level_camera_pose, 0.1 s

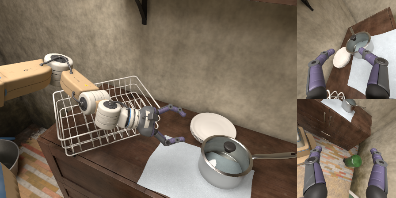R 65 408 -242, 37 60 71, 91 -38 -15, 126, tips 0 -74 146, 0 74 147. L 117 463 453, 95 29 11, -8 57 -82, 63, tips 0 40 146, 0 -40 147. Camera 689, 2 62 79, 100 -3 0
R516602189537560571591462485126t500500500i500500500 L529616363595529511492557418063t500500500i500500500

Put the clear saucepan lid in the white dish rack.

L535618362593529520504548412063
